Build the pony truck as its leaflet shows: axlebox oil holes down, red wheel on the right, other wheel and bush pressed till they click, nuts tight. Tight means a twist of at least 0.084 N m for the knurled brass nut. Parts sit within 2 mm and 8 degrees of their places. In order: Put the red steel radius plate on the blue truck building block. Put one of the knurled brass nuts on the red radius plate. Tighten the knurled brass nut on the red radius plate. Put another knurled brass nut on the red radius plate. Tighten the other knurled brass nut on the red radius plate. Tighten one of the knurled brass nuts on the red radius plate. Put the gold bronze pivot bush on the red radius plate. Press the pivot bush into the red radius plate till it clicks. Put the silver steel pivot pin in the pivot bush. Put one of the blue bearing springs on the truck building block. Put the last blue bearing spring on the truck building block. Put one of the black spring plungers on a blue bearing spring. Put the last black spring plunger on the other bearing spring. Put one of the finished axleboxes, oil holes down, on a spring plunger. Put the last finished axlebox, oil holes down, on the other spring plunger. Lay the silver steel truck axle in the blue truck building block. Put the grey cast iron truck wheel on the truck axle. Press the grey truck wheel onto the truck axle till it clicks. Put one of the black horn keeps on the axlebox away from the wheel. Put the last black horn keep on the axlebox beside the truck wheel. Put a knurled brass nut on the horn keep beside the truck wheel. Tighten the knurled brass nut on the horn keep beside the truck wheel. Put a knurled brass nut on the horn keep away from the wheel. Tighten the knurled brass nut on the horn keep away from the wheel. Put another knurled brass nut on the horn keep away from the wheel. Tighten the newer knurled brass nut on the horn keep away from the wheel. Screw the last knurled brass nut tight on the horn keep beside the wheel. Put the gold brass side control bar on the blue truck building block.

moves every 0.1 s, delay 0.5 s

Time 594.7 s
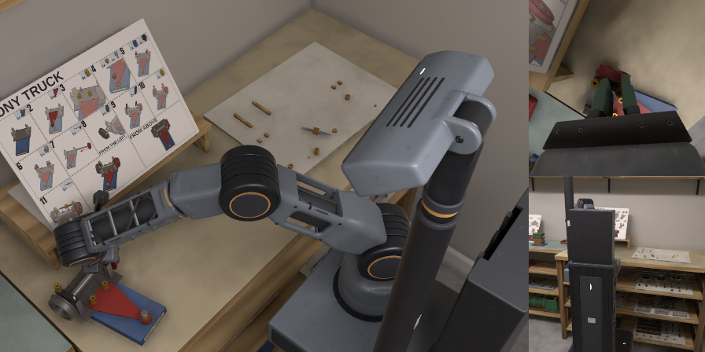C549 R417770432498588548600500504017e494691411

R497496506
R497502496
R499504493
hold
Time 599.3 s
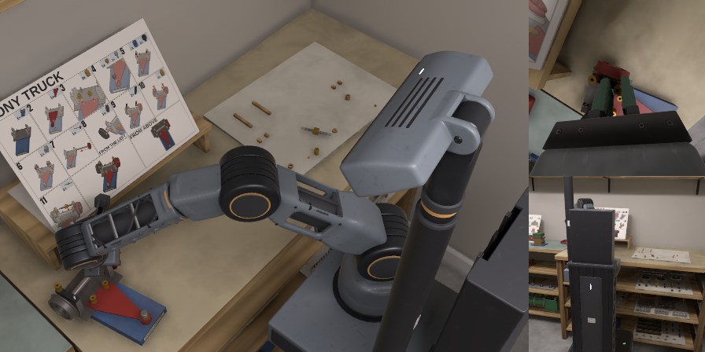C549 R417771430498588548600500504016e495690411

R499500500500476500500
R499500500501477500500
R499499500501482501500
R500499500500488501484
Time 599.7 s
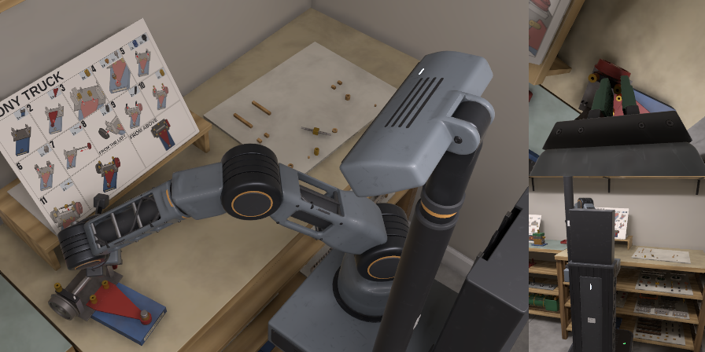C549 R417771430494588547599500513016e495689411

R500500500500494500500
hold
hold
hold
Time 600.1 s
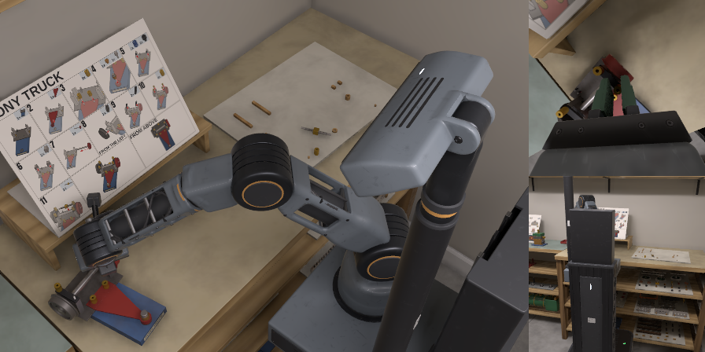C549 R417771430479588543590500544016e500684412

hold
hold
R499500500500504500500
R499500500500509500500
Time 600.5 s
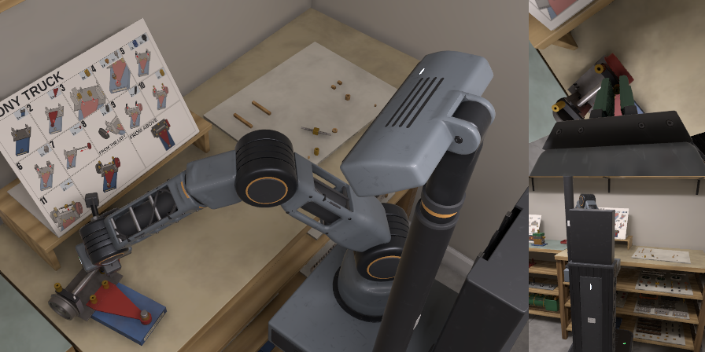C549 R417771430476588541586500551012e501683413

R500500500500516500500
R500500500500521500500
R500500500500524500500
R500500500500524501500
R500500500500519501500
R500500500500514500500
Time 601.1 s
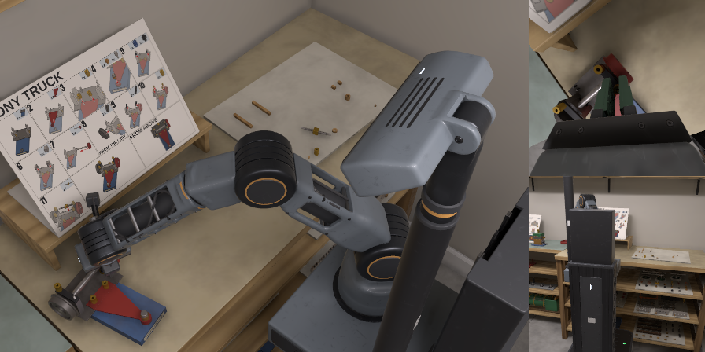C549 R417771430478588542589500547011e501683412

hold
hold
R500500499500501501500
hold
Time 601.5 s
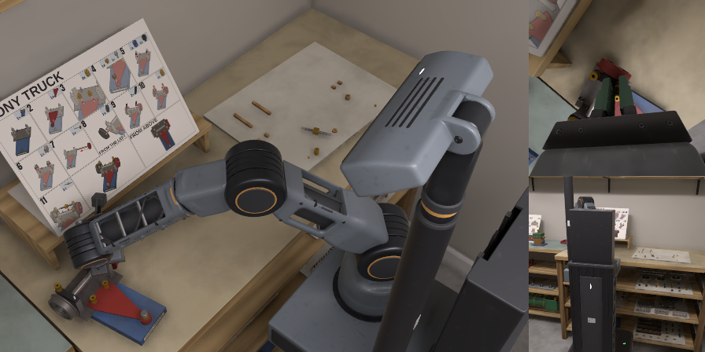C549 R417771430492588547599500517011e496688411

hold
R500500499500501500510
R500500500500501500505
hold
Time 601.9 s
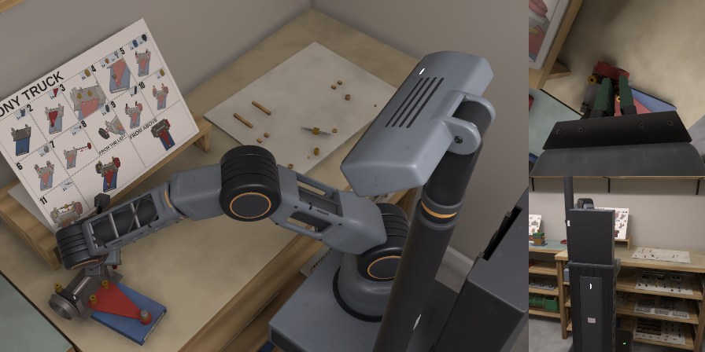C549 R417771431498588548600500505011e495690411

hold
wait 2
R500500500
hold
hold
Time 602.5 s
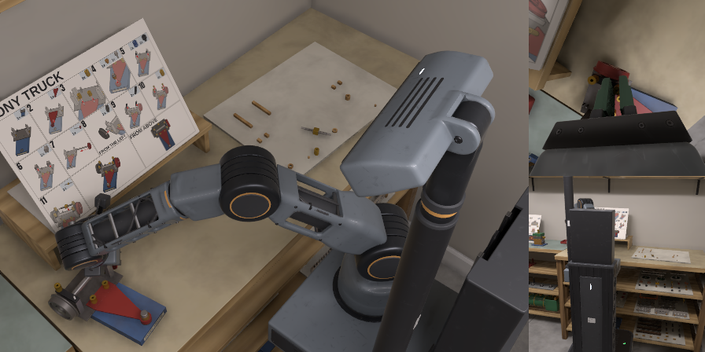C549 R417771431498588548600500504011e495690411

R500495500
R501490501
R505484505
R513482511499500500512
R525486521497501501500
R537492530495502501500
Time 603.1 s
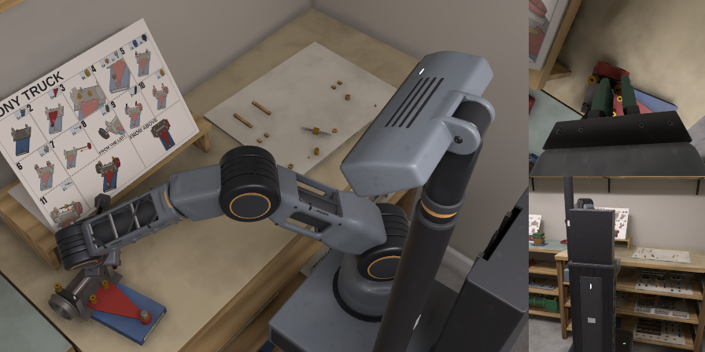C549 R417771430498588548600500504016e495690411

R547497537493503501500
R551501539491503502500
R554504540490503502500
R554505539489504501500
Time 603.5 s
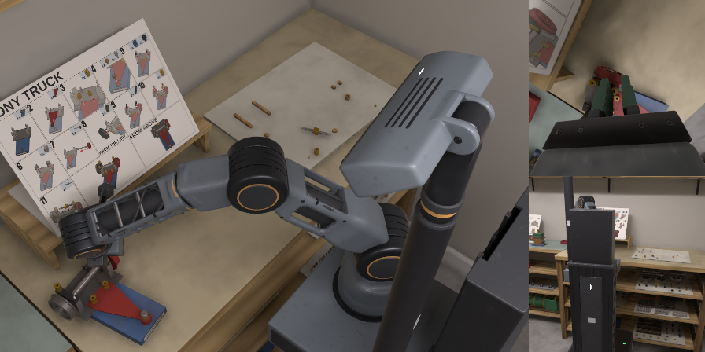C549 R421765433498588547600500504016e498686412

R554505539490504501500
R554506540490504501500
R554507540490504501500
R553507540490504501500
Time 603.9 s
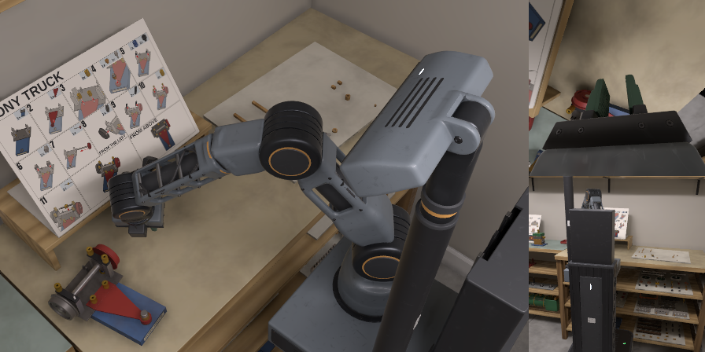C549 R441764449497593537600504500028e512674420

R553507539490504500500
R554508539490504500500
R553509540490504500500
R553509540490504500500
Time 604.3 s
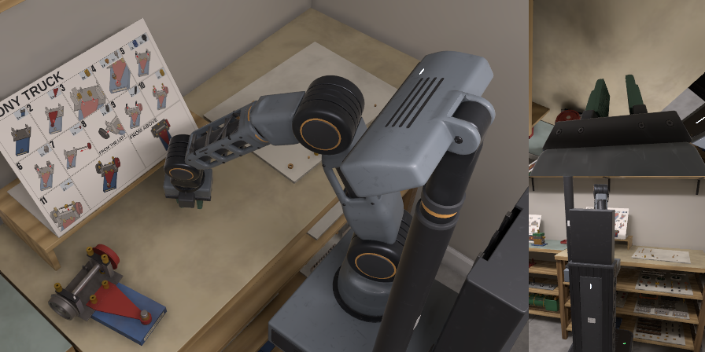C549 R461766463496597525600505495028e526667427

R553509540490504500500
R553510540490504499500
R552512541490503499500
R551513541490503499500
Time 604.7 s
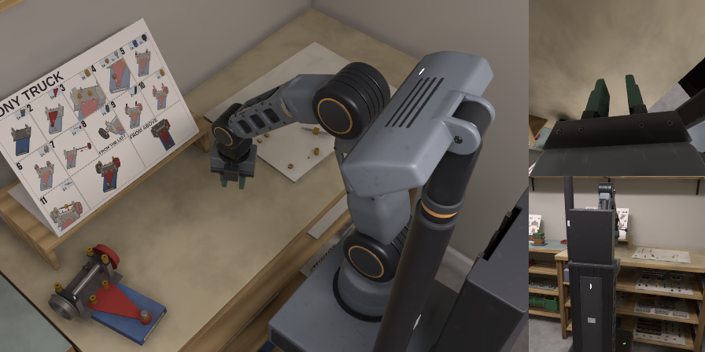C549 R484769480496599510599505488028e536665433

R549513540492503499500
R545514538494503499500
R537515533496502499500
R527514527
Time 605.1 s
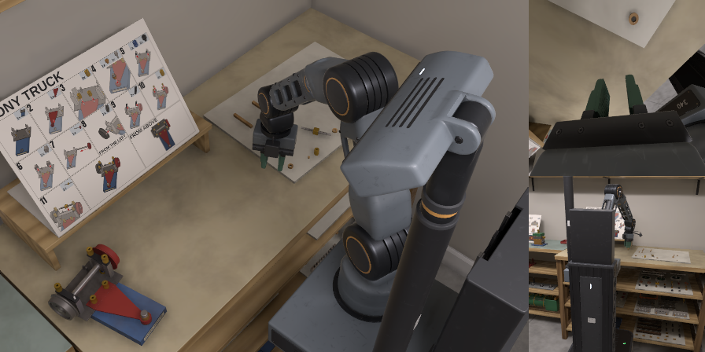C549 R509774498495600493598503481028e540667443

R516511518499500499500
R508507511
R503504505
hold
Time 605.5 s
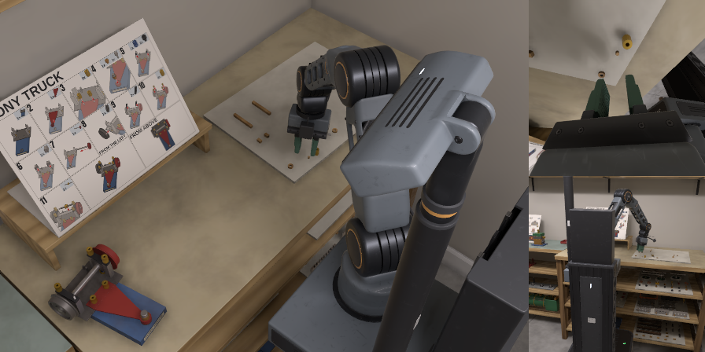C549 R530779514494598483597501476028e545674458

hold
hold
hold
R499503501
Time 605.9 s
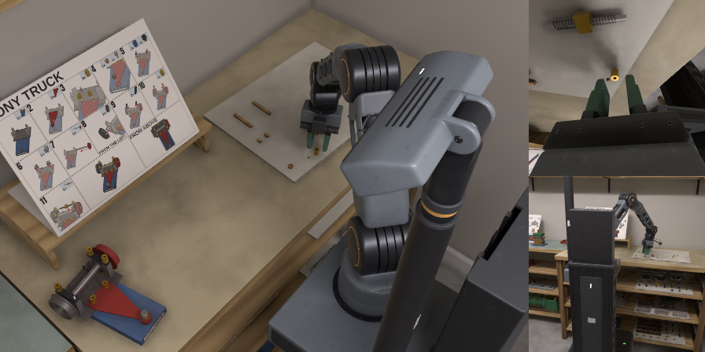C549 R536784521495598481597500476028e548679466

R498506501
R498510501
R499511501
R499509501
R499506500
R500503500
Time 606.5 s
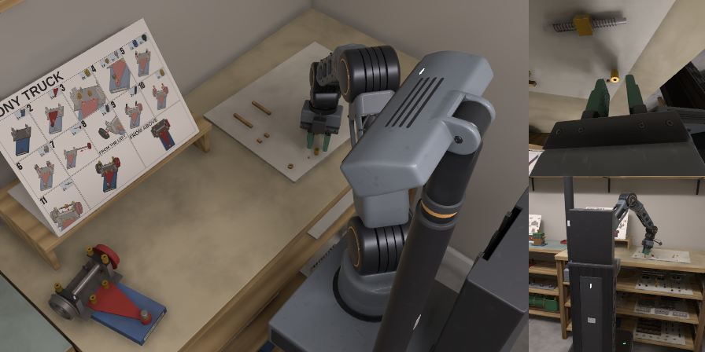C549 R536784521495598481597500476028e548680467

hold
hold
R500500500500500500496
hold
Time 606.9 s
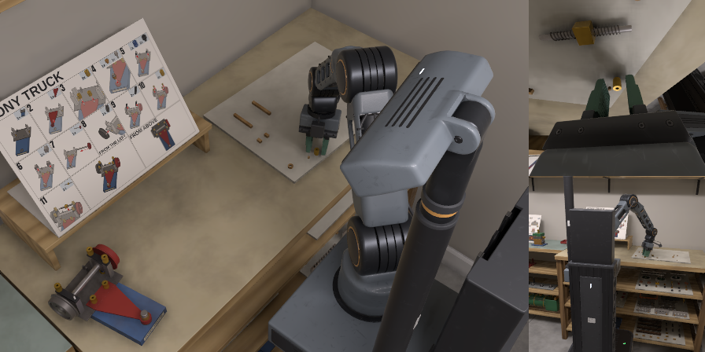C549 R535788521495598481597500476028e547682469

hold
R500500500500500500496
R500500500500500500496
R500500500500500500496
R500500500500500500496
